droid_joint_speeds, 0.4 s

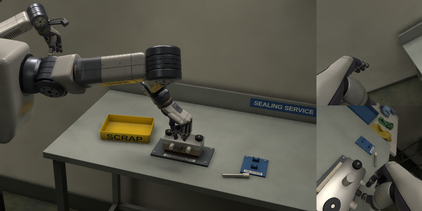R joints 32 108 -63 122 55 -79 132, 286 -592 100, 0 0 -100, -18 -98 0, 7, tips 15 31 125, 15 62 125, 6 44 74, -10 40 66, -22 39 60. L joints 76 11 -61 88 38 -98 59, 625 -9 252, 0 0 -100, -100 0 0, 96, tips 15 12 123, 21 -106 124, 4 -106 125, -13 -107 122, -28 -104 102. Torso joints 740. Base. Camera -1049 -684 888, 89 12 -45, 14 -99 3

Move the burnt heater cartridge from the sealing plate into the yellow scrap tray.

[-0.09, -0.17, -0.11, -0.10, -0.18, 0.07, 0.14, 0.92, 0.000, 0.000, 0.000, 0.000, 0.000, 0.000, 0.000, 0.000, 0.000, 0.000, 0.000, 0.000, 0.000, 0.000, 0.000, 0.00, 0.00, 0.00, 0.01, 0.00, 0.00, 0.00, 0.00, 0.000, 0.000, 0.000, 0.000, 0.000, 0.000, 0.000, 0.000, 0.000, 0.000, 0.000, 0.000, 0.000, 0.000, 0.000, 0.000, 0.000, 0.000, 0.000]
